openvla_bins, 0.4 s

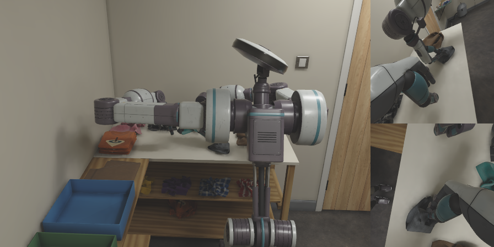R 177 94 2129, 67 74 -2, -60 55 58, 0, tips 21 50 154, 32 62 155, 5 63 155. L -55 47 2077, 0 92 39, -88 19 -44, 30, tips 21 -33 153, 30 -83 155, 6 -83 155. Base. Camera 1815, 0 -91 -41

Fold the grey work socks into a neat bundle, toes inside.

125 127 129 128 130 129 0 128 128 128 128 128 128 128 128 128 128 128 128 128 128 128 65 128 128 128 128 128 128 128 128 128 128 128 128
